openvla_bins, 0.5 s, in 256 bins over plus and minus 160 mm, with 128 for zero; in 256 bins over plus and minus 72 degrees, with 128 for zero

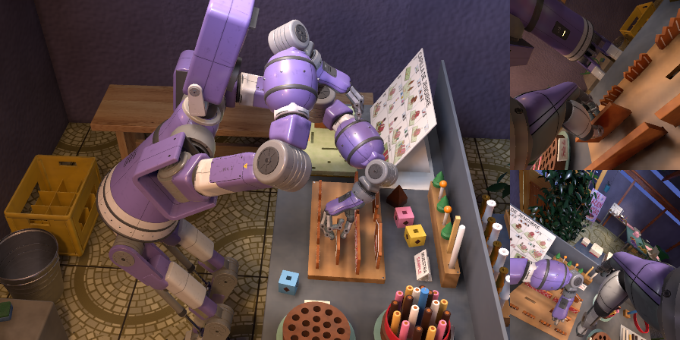R 185 -145 1488, 3 75 66, 99 5 -10, 96, tips 15 -12 123, 21 106 124, 4 106 125, -13 107 122. L 231 178 1737, -1 93 37, 99 5 -10, 16, tips 15 -31 125, 24 -63 126, 7 -62 126, -10 -40 66. Base. Camera 2171, -3 -75 -66

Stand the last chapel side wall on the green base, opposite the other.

128 128 128 128 128 128 255 128 128 128 128 128 128 128 128 128 128 128 128 128 134 130 128 128 128 0 128 123 128 128 134 127 128 134 128 128 128 128 128 128 128
